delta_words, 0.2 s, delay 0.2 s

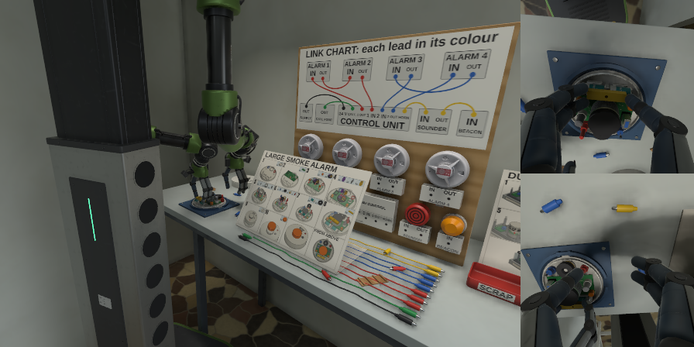R -104 389 1145, -1 100 0, 73 1 -68, 67, tips 0 -43 145, 12 42 146, -12 41 146. L -245 423 1129, 1 100 0, -72 1 70, 51, tips 0 34 145, 12 -35 146, -12 -33 147. Base. Camera 474, 0 27 96, 100 -1 0

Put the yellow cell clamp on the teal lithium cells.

R right 0 open 1t500499500i500500500m500500500 L down 2 open 8t500505500i500495500m500496500 B500500500
